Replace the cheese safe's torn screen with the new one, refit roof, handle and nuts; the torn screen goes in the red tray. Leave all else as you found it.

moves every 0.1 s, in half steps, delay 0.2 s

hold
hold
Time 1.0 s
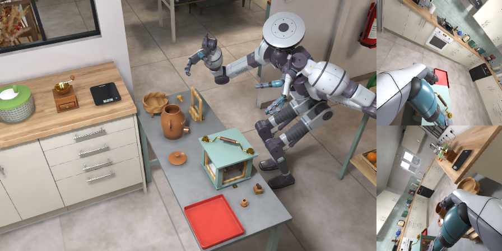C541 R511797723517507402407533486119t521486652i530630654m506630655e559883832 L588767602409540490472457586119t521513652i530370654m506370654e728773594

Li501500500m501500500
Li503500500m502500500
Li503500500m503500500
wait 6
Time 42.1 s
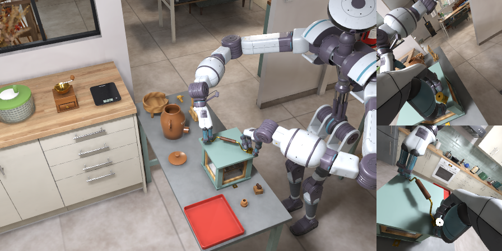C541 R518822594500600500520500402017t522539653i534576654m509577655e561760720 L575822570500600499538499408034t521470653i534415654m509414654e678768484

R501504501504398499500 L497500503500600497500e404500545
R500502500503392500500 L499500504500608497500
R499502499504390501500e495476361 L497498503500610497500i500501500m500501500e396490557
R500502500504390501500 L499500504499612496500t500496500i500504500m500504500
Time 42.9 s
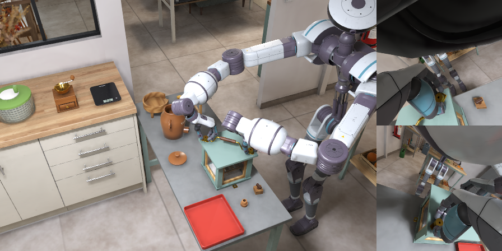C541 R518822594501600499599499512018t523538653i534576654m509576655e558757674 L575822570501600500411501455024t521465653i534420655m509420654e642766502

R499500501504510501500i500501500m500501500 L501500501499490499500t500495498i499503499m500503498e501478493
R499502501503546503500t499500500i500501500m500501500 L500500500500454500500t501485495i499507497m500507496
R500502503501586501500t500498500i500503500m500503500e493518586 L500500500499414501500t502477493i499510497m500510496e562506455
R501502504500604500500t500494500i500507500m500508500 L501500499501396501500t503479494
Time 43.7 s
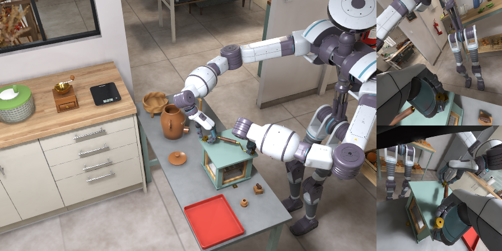C541 R518822594500600503573502432035t522530653i535584654m509587655e558762699 L575822571502600498477498403018t522462653i534424654m509423654e659763490

R497498492494588503500e511476593 L501498496503412503500
R500506494494582500500i499502501e511476576 L500500497503420503500
R501502499497574500500 L501498499501426504500e555496479
R503498500496566501500 L501498499500432503500
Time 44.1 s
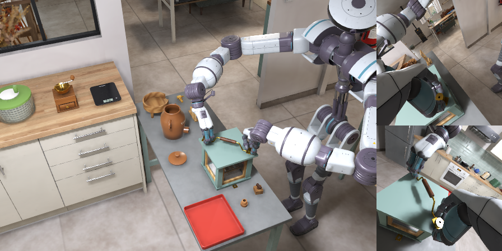C541 R518822594501600502521502402034t522531653i534585654m509585655e559759715 L575822571502600499537498407017t522461653i534423654m508423654e672761484

R504502499496564501500 L501498499500436503500e537530497
R501498499499564501500e510506524 L501498499500438503500e532558507
R503498497501564501500e513544513 L501500499500436503500e524576516
R503506500501566501500e514572503 L501500499499432501500t500480493i498512496e513580521
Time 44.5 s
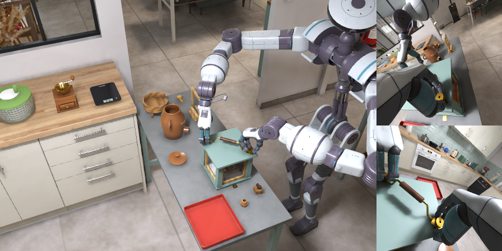C541 R518822594501600500471501404034t522531653i534585655m509585655e561753725 L575822571501600499577499437017t523461653i534423654m508423654e681763481

R499498499500570503500t500502500i500497500m500498500e517582489 L501498499499430501500
R497498497500580503500t500505500i500493500m500494500e521602468 L501500499499422501500
R500500497500588503500t500508500m500491500e517596446 L500500500499414501500t500483495i498511497m500509497
R501502499500568503500t500509500i500494500m500495500 L501498499497432500500t500492498i499505499m500504499
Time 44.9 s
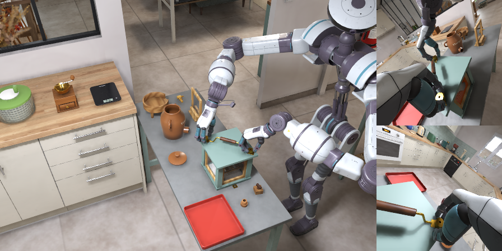C541 R518822594502600500427501431032t522532653i534584655m509584655e564766725 L576822571501600500599499483017t522461653i534423654m508423654e684778485

R499498499503534503500t500503500i500494500m500499500 L500498497497466500500t501500500i500499500m500499500
Ri500498500m500497499
R501500499501496501500t501510497i499495498m500494498 L501500499497506500500t500500499i500499500
R501502499501466501500t502517495i498493497m500491497 L501500499497534500500i500499500m500499500
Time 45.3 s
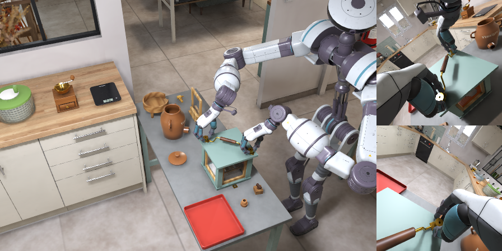C541 R518822594501600499406501465021t521536654i534577655m509579655e566779717 L575822571500600500597500523020t523463653i534422655m509422654e677785490

R501502501500432500500e498466544 L500500500499568499500t499501500i500498500m500498500
R501500501500416500500t501518495i499491498m499491497e490434549 L500500500501584499500t499505500i500494499m500493500
R500502500499420499500t501519494i499490497m499490496e484416535 L500500497503580500500t498507500i499494499
R500502500499428496500t500521493i499488496m499489495e482414518 L499500496503574500500t499505500i500496500
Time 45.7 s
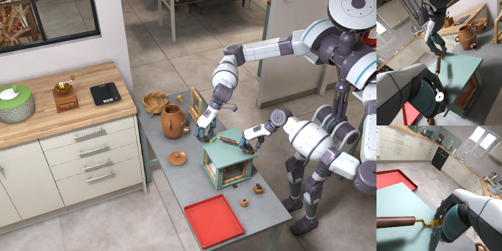C541 R518822594500600501423501436018t523539653i533577655m509578655e566776722 L576822571501600498599499490024t523464653i534419655m509421654e681781487

R500502500499432496500t501522493i498488496m500489496e484428504 L499500499503570500500e499458484
R500500500497434497500 L499500499503568500500e485442484
R500500500499434499500m500489496 L499498499503566500500m501499500e473444490
R500500500499434499500 L499498501503566497500t500499501m501498501
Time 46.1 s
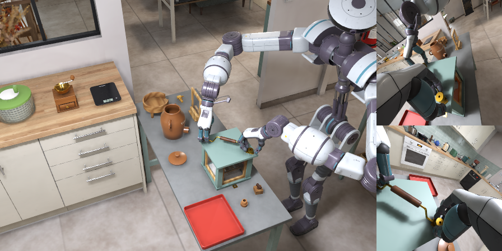C541 R518822594500600501474501403017t522539653i534576654m508577654e562758726 L576822570500600498575499434034t521470653i534414654m508417654e683769482

R500500500500432497500 L497498500503570497500m501498501
R500500500501426499500e490516439 L497498500501576499500
R499500499501420499500 L499500501501580499500
R500502500501410499500 L499500501500590497500
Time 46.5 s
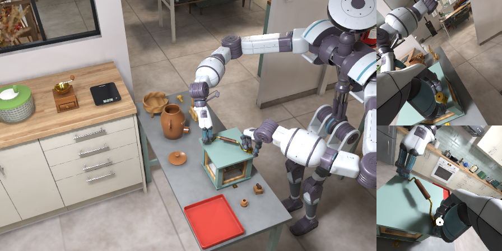C541 R518822594500600500519500402017t523539653i534576655m508577654e561761720 L575822570500600499539499408034t522469653i534414654m509415655e678766483

R501502501501400499500t497523492m500492496e485496385 L499500501500600497500e405504543
R503504503503392500500 L497498506500606497500
R500504500504390501500 L497498506500610497500t500498500i500501500m499502500e396492557
R500502500504390501500 L499500504500612497500t500494500i500504500m499505500
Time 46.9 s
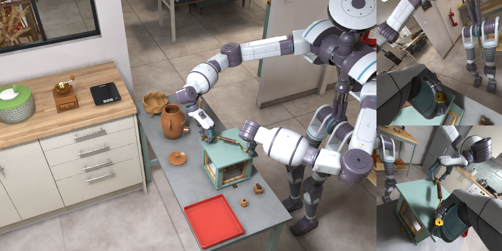C541 R518821594501600498577498437017t523538653i534576655m508576654e558762701 L575822570500600500471500404034t522469654i534414654m510414655e662768490

R500502500506392503500t500519494i498490497m500492497e508466377 L497496503499608499500i500508500m500508500e413482558
R500502500506422503500t500508498i499496499m500496499 L499498504499576499500t500495500i500510500m500506500e439478541
R500500500506464503500t501500500i500501500m500500501e503478460 L500496503499538499500t500495500i500505500m500506500e467476518
R501502501504488501500t500499500m500501500 Lt500499500i499501500m500502500
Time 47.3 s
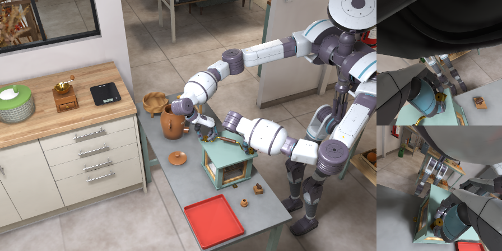C541 R518822593501600498599499511017t522538653i534576655m509576654e558758674 L575822571500600500412500453023t522464654i534420655m509420655e643766502

Ri500501500 Lt500492497i499503499m500504498
Rt499500500i500501500 Lt501482494i499507497m500507496
R499500501t499499500i500503500m500503500 Lt502475492i498511497m499511495
Rt499495500i500507500m500507500
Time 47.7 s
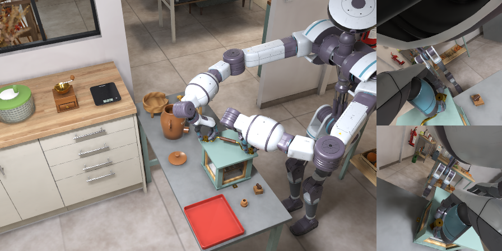C541 R518822594501600500598499520021t522536653i534578655m509577654e558755669 L575822571501600500408501462020t522463653i534423655m509423655e639763504

Rt500494500i500507500m500509500 L501498501i498510497
Rt500496500m500509501
Rt500499500m500507501
R500500500501504501500 L501500501500498500500e499490499
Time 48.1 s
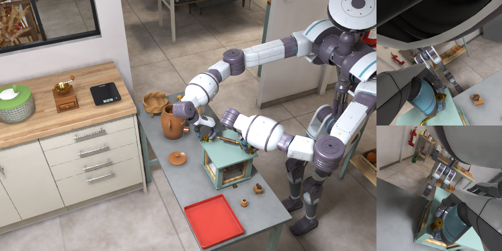C541 R518822594501600500598499520033t521531653i534584655m509584654e558755669 L575822570501600500408501462017t522461653i534424655m508423654e639763504

R500502500501510501500 L501500501500492500500e501480493
R501502501500544500500m501502501 L501498501500458500500e523476475
R501504501500584500500 L501498501500416500500t501479493
R500504503499604501500m500500501e491522616 L500498500500396500500t501478493
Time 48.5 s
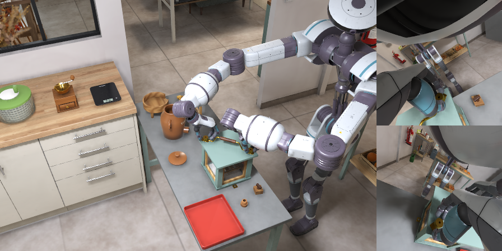C541 R518821594500600501600500505036t521530653i534585655m509588654e558755673 L575822570501600499414501449017t522461653i534424654m508423654e640759502

R501506499499608501500m498498501 L500500500501394501500t501477493m500510496
R503504492499608501500e504516629 L500498500501394504500
R501500496499608501500m499499500e509506632 L500498497501394504500t501477492
R500494497496600501500m500498500e511488619 L500498497503402503500
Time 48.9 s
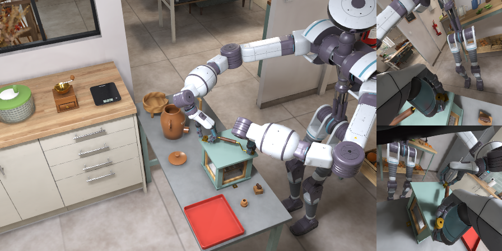C541 R518822594501600502581501441036t521530653i534585655m509588655e557759691 L575822571502600498466499406017t521462653i534424654m508424654e653761493

R496496493493588501500m500497499e511476593 L499498499503414503500
R496504493496580501500i498504501e511472576 L497500497503422503500
R500504497496574501500i500501500e511472562 L499498499501430504500
R503500500496566501500 L500498497500436503500e541498487
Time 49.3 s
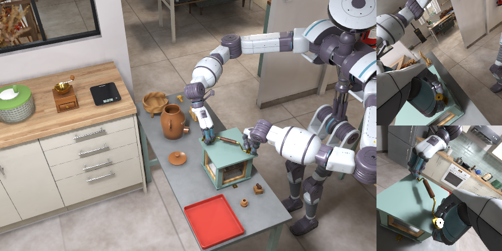C541 R518822594501600502517502401034t521530653i534585655m509586654e559755718 L576822571502600499542499409017t521461653i534424654m508423654e675758482

R501498501499560501500 L499498499500440503500e534524495
R501502501499560501500e504492524 L499500499499442501500e530548502
R503502497499562501500e510528518 L500500497499440501500e523564509
R500498497499562501500e513554510 L499500499499436501500e517576517
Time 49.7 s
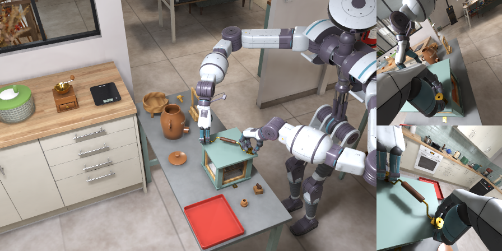C541 R518822594501600501475501403035t521530653i534586655m509585654e560750724 L576822571501600500575499434017t521461653i534424654m508423655e681760481

R501500499500564503500t500501500e513572499 L499500499499434501500e504566521
R500500497500572503500t500505500i500496500m500496500e516590482 L500500497499428501500
R499500496501584501500t500508500i500493500m500493500e516604459 L500500497497418500500
R499500499501580501500t500505500i500490500m500490500 L499500499497420500500t501486496i499507498m500508497
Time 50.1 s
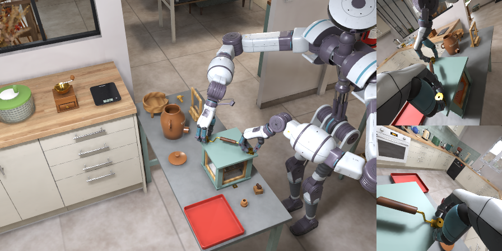C541 R518821594502600500427501431032t521532653i534585655m509585654e563765725 L576822571501600500599500484017t521460653i534423654m508422655e683776485

R499502499503550503500t500505500i500495500m500495500 L499500496499448501500t500497499i500502499m500502499
R500498497503520503500t500505500i499500500m500501500 L500500497497480500500t499500500i500499500m500499500
R501500499501502501500t501507498i499497499m500498499 L500500497497500500500t499500500
R501500499501484501500t502516495i499492498m499493497 L500500497499518499500i499499500m500498500
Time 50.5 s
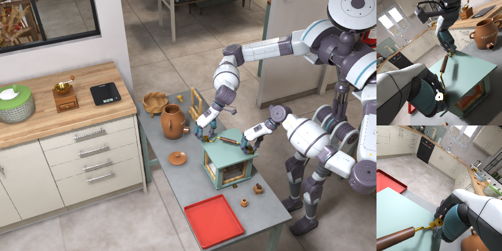C541 R518822594501600499406501465021t521537654i534578655m509578655e564774718 L576822571500600500597500524020t522463653i535422655m509422655e677783490

R500500500501450501500t503523492i498488496m499488495e501478533 L500502497499552499500t499500499
R500500500500420500500i498488496e498454547 L499502499499580499500t500503499i499497499m500496500
R500500500499418499500t502523492i498488496m500489495e491430540 L500500500501584499500t500506500i500494500m500494500
R500500500499426499500m500489496e487426524 L500500500504576499500t500506500i500493500
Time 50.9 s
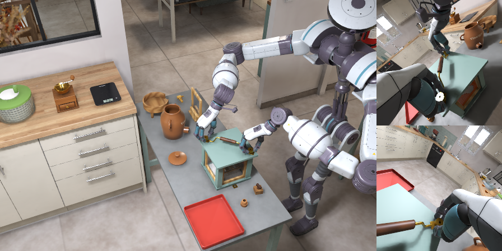C541 R518822594500600501418501442017t522539653i534577654m508577654e564772721 L575822571500600498600500498023t521464653i534420655m509421655e680780487

R499500501499432499500i498489497 L499500499504570499500i500497500
R500500500499434496500e493474499 L499500499503568500500t500501500e494450486
R499500499499434496500 L500500500503568500500e480432486
R499500499499436499500 L497496500504566499500m501499500e472450494
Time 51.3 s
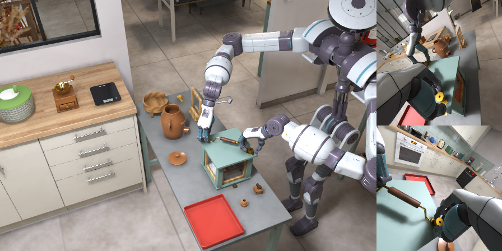C541 R518822594500600501461501408017t521540653i534576654m508578654e562760727 L576822571501600498584498445034t521470653i534414654m508415655e684772483

R500500500499434499500 L497500500504566499500m501498500
R499500499501428499500 L496500501503572500500
R499500499501424499500e488512433 L497498500501578499500
R499500499501418499500 L496498501503584497500
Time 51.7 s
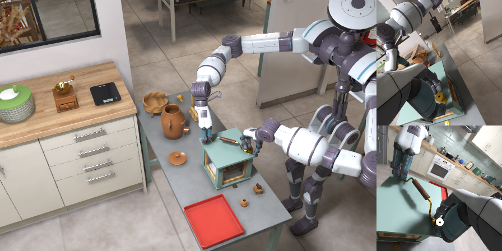C541 R518822594500600500510500401017t521539653i534576655m508577654e561760722 L576822570500600499547499412034t521469653i534415654m509415654e679763482

R500502500501406499500 L497500503503594497500e415506539
R499502499503398500500 L497500503500602497500
R500500497503392500500e491480366 L496498504499608499500
R500500497504390501500 L497500506500610497500t500499500i500501500m500502500
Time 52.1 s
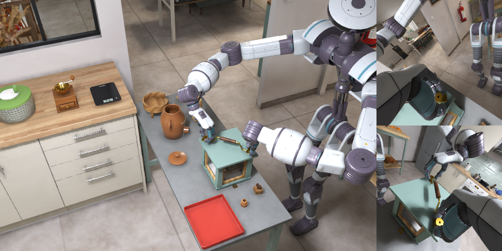C541 R518821594501600499569499428017t522539653i534576655m508577654e558762705 L576822570500600500483500402034t521469653i534415654m509414654e665765488

R500500497504390501500 L499498504500612497500t500495500i500505500m500506500e405484560
R501498499504402501500t500515496i499493498m500493498 L499496504500600497500t500492500i500508500m500509500
R501498499504440501500t500503499i500498499m500498499e506474435 L499498504500560497500t500490500i500510500m500505500e450476532
R503500500506476503500t500499500i500501500m500501500 L500502506499524499500t500497500i500504500m499500500e476474510
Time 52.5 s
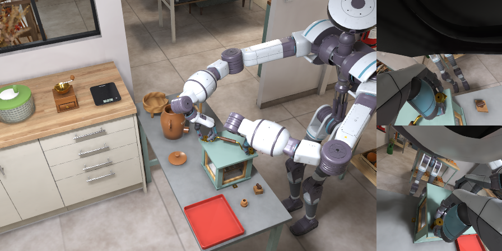C541 R518821594501600498600499509017t522539653i534576655m509577655e558757673 L575822570500600500412500452025t521465653i534419654m509420654e641764502

R501500501506496503500e497482494 L500498503500502500500t500501500i500499500m500501500e492474500
R501500501501518501500i499501500m500501500 L501500501500482500500t501492498i499503499m500506498e509484489
R499500501501560501500t500501500i500502500m500502500e493502555 L499498499500440500500t501486496i499506498m500508497
R500502503501594501500t500498500i500504500m500504500 L500500500500406500500
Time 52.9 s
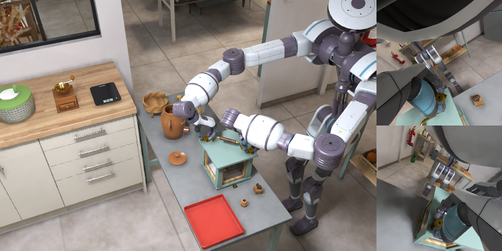C541 R518821593501600500599499517021t522536653i534578655m509578655e558754670 L575822571501600499409501459022t521464653i534422654m509421654e638760503

R500500503500606500500t500494500i500508500m500508500 L501498499501394501500t502486496i499507498m499508497
R503498503497608500500t499493500i500506500m500508500 L503498497503394503500t502483495i498508498m499509497
R503500503497608500500t499497500m500503500 L501498499503394503500t502481494i498509497m499510496
R500498503497604500500e514506627 L501498499503394503500t502480494i498510497m499511496
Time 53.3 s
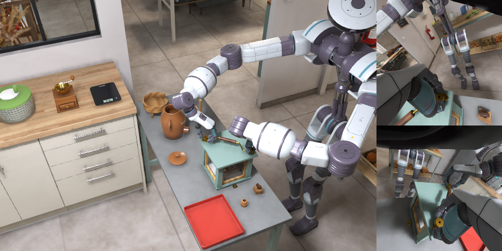C541 R518822594500600502587501451031t522532653i534584655m509584654e557757687 L575822571501600498455499411018t521462653i534423654m509422654e650761495

R497498497496596501500i498501500 L501498499503404503500t502478494i498511497m500511496
R496500493494586503500i498503501 L500498497503416503500t503478493m500511496
R501508496496578501500e512480572 L500498497503422503500e560482475
R500500500496570501500 L501498499501430504500
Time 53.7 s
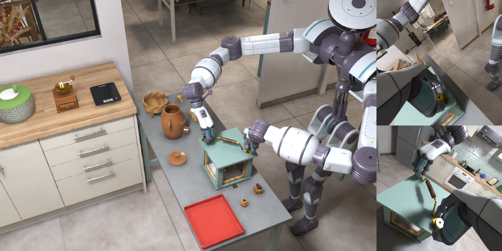C541 R518821594501600502531502405034t521531653i534585655m509585654e559758712 L575822571502600499527498404017t521461653i533424654m509423654e670761485

R501496501497564503500 L501498499501436504500e538500487
R504502501499562501500 L501500499500438503500e533532496
R501502499500562500500e508514520 L501500499499438501500e527560507
R499498499499564501500e514552511 L501500499499436501500e521576516
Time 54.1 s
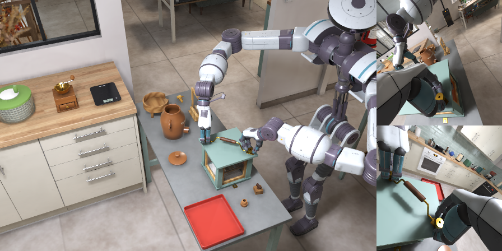C541 R518822594501600501480501402034t521531653i534585655m509585654e560753724 L576822571501600500571499430017t522461653i533423655m509423654e680759481

R500502500500566503500e516572501 L501500499499434501500t501480493i499512496e511574520
R500500500500572503500t500504500i500496500m501497500e516586485 L501500499499428501500
R499498496500582503500t500507500i500493500m501494500e519604462 L501500499499418501500
R499500499503586503500t500506500m500491500e514590446 L500500500499414501500t500484495i498509497m499510496
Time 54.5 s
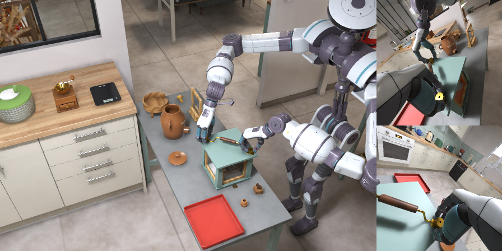C541 R518822594502600500436501423034t521531653i534585655m509585654e563761726 L576822571501600500596499472017t522461653i534423655m509423655e684773483

R499500499503560503500t500505500i500493500m500495500 L501498499499440501500t500494499i499503499m500504499
R499498499503528503500t500504500i500498500m500501500 L501498499497472500500t500499500i500499500m500499500
R503500500503506503500t500504499i500497499m500498499 L501500499497494500500t501500500i500499500
R501502501501490501500t502512497i499494498m499493498 L501500499497508500500i500499500m500499500
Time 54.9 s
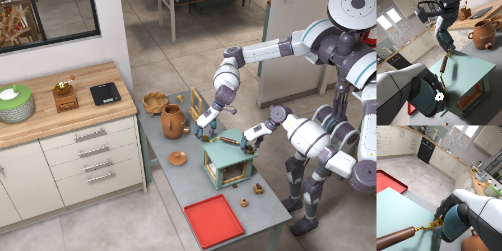C541 R518821594501600499407501464021t521536654i534577655m509579655e565778718 L575822571500600500598500521019t522462653i534423655m509423655e678782489

R500502500501460501500t502517495i499491497m499490497e500482528 L500500497499540499500t500500499i500499500m500499500
R500502500500428500500i498491497e497458545 L499500499499574499500t499502500i500498500m500497500
R500502500499416499500t501516495e490432547 L500500500500584500500t499507500i499493500m500493500
R501502501500420497500t501518494i498491497m500492497e484418532 L501500499503578500500t499508500i499493500
